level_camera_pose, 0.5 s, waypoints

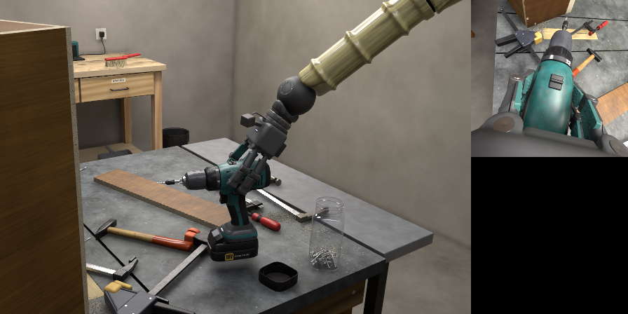R 16 448 1124, -56 81 -16, -26 1 97, 60. Camera 1551, 1 33 94, 100 -4 0
R504612531444581484474501597060

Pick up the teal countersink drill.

R505618532444581484474502597051
